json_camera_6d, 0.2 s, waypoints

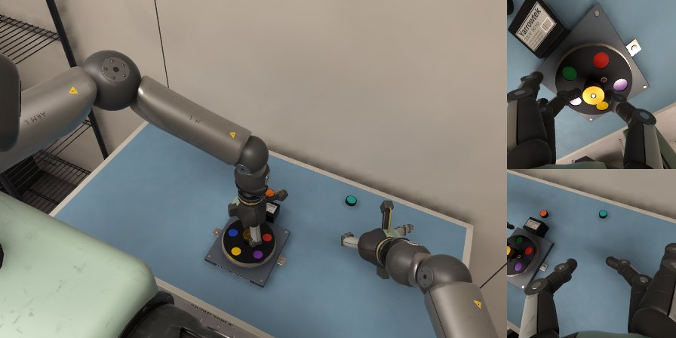R 253 156 897, -5 -2 100, 100 0 5, 44, tips 0 -32 145, 23 102 130, 0 30 147, -23 102 129. L -11 163 1007, -4 66 75, 33 72 -62, 35, tips 0 29 145, 23 -78 145, 0 -23 146, -23 -78 145. Base. Camera 929, 4 -66 -75
{"right": {"position": [0.253, 0.156, 0.897], "rotation": [0.005, -1.000, -0.022, 0.999, 0.004, 0.051], "gripper": 0.044, "thumb": [0.000, -0.032, 0.145], "index": [0.023, 0.102, 0.130], "middle": [0.000, 0.030, 0.147], "ring": [-0.023, 0.102, 0.129]}, "left": {"position": [-0.011, 0.163, 1.007], "rotation": [0.945, -0.222, 0.242, 0.326, 0.716, -0.617], "gripper": 0.035, "thumb": [0.000, 0.029, 0.145], "index": [0.023, -0.078, 0.145], "middle": [0.000, -0.023, 0.146], "ring": [-0.023, -0.078, 0.145]}, "base": [0.000, 0.000, 0.000]}

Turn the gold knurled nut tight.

{"right": {"position": [0.253, 0.156, 0.898], "rotation": [0.005, -1.000, -0.021, 0.999, 0.003, 0.051], "gripper": 0.044, "thumb": [0.000, -0.032, 0.145], "index": [0.023, 0.103, 0.129], "middle": [0.000, 0.030, 0.147], "ring": [-0.023, 0.103, 0.129]}, "left": {"position": [-0.012, 0.163, 1.008], "rotation": [0.691, -0.523, 0.498, 0.721, 0.536, -0.439], "gripper": 0.042, "thumb": [0.000, 0.032, 0.144], "index": [0.023, -0.095, 0.135], "middle": [0.000, -0.027, 0.146], "ring": [-0.023, -0.092, 0.137]}, "base": [0.000, 0.000, 0.000]}
